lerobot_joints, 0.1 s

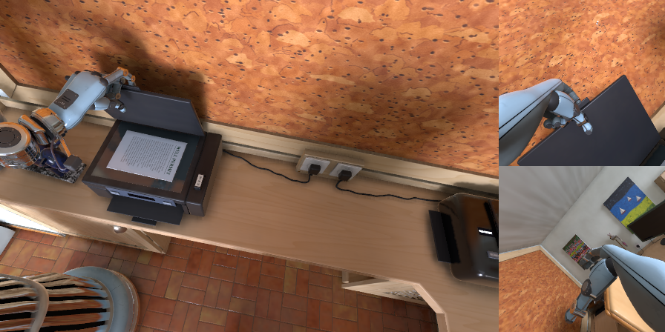R joints 41 9 7 123 30 -68 81, 565 -44 760, 23 97 -4, 96 -23 13, 108, tips 16 23 126, 25 155 127, 7 155 127, -11 156 122, -28 156 103. L joints -16 63 -19 114 -31 -93 109, 327 581 360, 20 53 -82, -29 -77 -57, 20, tips 17 -58 128, 16 -121 127, 7 -70 81, -10 -63 71, -21 -60 62. Torso joints 657. Camera 668 186 837, -1 49 -87, 98 17 8
{"right_j1.pos": 41.4, "right_j2.pos": 9.3, "right_j3.pos": 7.0, "right_j4.pos": 122.6, "right_j5.pos": 30.4, "right_j6.pos": -68.0, "right_j7.pos": 80.7, "right_grip.pos": 100, "right_thumb_x.pos": 16.1, "right_thumb_y.pos": 22.8, "right_thumb_z.pos": 126.3, "right_index_x.pos": 24.9, "right_index_y.pos": 155.3, "right_index_z.pos": 127.3, "right_middle_x.pos": 6.5, "right_middle_y.pos": 155.1, "right_middle_z.pos": 127.3, "right_ring_x.pos": -11.4, "right_ring_y.pos": 155.8, "right_ring_z.pos": 122.5, "right_little_x.pos": -28.0, "right_little_y.pos": 155.9, "right_little_z.pos": 103.0, "left_j1.pos": -16.1, "left_j2.pos": 63.4, "left_j3.pos": -18.9, "left_j4.pos": 114.1, "left_j5.pos": -30.5, "left_j6.pos": -93.2, "left_j7.pos": 109.2, "left_grip.pos": 19, "left_thumb_x.pos": 16.9, "left_thumb_y.pos": -58.5, "left_thumb_z.pos": 127.5, "left_index_x.pos": 15.8, "left_index_y.pos": -120.9, "left_index_z.pos": 127.2, "left_middle_x.pos": 6.6, "left_middle_y.pos": -69.5, "left_middle_z.pos": 81.0, "left_ring_x.pos": -9.6, "left_ring_y.pos": -62.6, "left_ring_z.pos": 71.2, "left_little_x.pos": -20.7, "left_little_y.pos": -60.4, "left_little_z.pos": 61.9, "t1.pos": 656.5}

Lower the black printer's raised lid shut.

{"right_j1.pos": 41.6, "right_j2.pos": 9.1, "right_j3.pos": 6.7, "right_j4.pos": 122.3, "right_j5.pos": 30.1, "right_j6.pos": -67.9, "right_j7.pos": 80.8, "right_grip.pos": 100, "right_thumb_x.pos": 16.1, "right_thumb_y.pos": 22.8, "right_thumb_z.pos": 126.3, "right_index_x.pos": 24.9, "right_index_y.pos": 155.3, "right_index_z.pos": 127.3, "right_middle_x.pos": 6.6, "right_middle_y.pos": 155.1, "right_middle_z.pos": 127.3, "right_ring_x.pos": -11.4, "right_ring_y.pos": 155.8, "right_ring_z.pos": 122.5, "right_little_x.pos": -28.0, "right_little_y.pos": 155.9, "right_little_z.pos": 103.0, "left_j1.pos": -14.3, "left_j2.pos": 59.3, "left_j3.pos": -21.9, "left_j4.pos": 115.4, "left_j5.pos": -32.2, "left_j6.pos": -95.5, "left_j7.pos": 107.3, "left_grip.pos": 16, "left_thumb_x.pos": 16.0, "left_thumb_y.pos": -59.5, "left_thumb_z.pos": 127.6, "left_index_x.pos": 16.1, "left_index_y.pos": -116.5, "left_index_z.pos": 127.2, "left_middle_x.pos": 6.7, "left_middle_y.pos": -68.6, "left_middle_z.pos": 77.5, "left_ring_x.pos": -9.6, "left_ring_y.pos": -62.6, "left_ring_z.pos": 67.7, "left_little_x.pos": -19.7, "left_little_y.pos": -60.4, "left_little_z.pos": 57.9, "t1.pos": 656.1}
